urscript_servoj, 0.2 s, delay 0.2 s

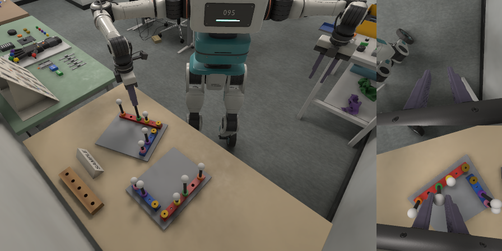R joints 90 77 -89 108 -90 90 -86, 406 -402 154, 0 0 -100, 89 45 0, 25. L joints 96 92 -80 126 -80 103 -2, 309 400 228, 0 0 -100, 60 80 0, 37. Torso joints 346. Base. Camera 1074 -139 804, -63 -2 -77, -3 100 0
servoj([1.5654, 1.3496, -1.5562, 1.8841, -1.5654, 1.5765, -1.5042]) # right
rq_move(205) # right
servoj([1.6806, 1.6017, -1.3975, 2.1936, -1.4034, 1.8017, -0.0343]) # left
rq_move(180) # left
set_torso([0.346])
set_base([0.000, 0.000, 0.0000])

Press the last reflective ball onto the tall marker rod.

servoj([1.5630, 1.3458, -1.5591, 1.8853, -1.5672, 1.5797, -1.4996]) # right
rq_move(175) # right
servoj([1.6797, 1.6025, -1.3983, 2.1938, -1.4041, 1.8004, -0.0352]) # left
